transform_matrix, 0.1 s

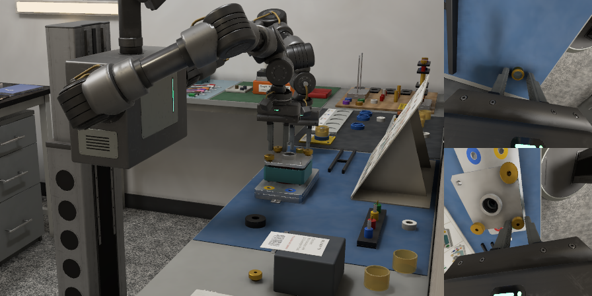R 439 100 99, 0 1 -100, -99 -11 0, 28. L 426 391 21, 0 0 -100, -98 -20 0, 38. Base. Camera 908 -1486 566, -36 89 -28, 93 37 0
right matrix: 0.108 -0.994 -0.004 0.439 -0.994 -0.108 0.007 0.100 -0.007 0.003 -1.000 0.099; gripper: 0.028
left matrix: 0.201 -0.980 -0.001 0.426 -0.980 -0.201 0.003 0.391 -0.003 0.001 -1.000 0.021; gripper: 0.038
base: 0.000 0.000 0.000

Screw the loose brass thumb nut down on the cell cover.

right matrix: 0.107 -0.994 -0.004 0.439 -0.994 -0.107 0.006 0.100 -0.007 0.004 -1.000 0.099; gripper: 0.035
left matrix: 0.203 -0.979 -0.001 0.427 -0.979 -0.203 0.002 0.391 -0.002 0.000 -1.000 0.021; gripper: 0.021
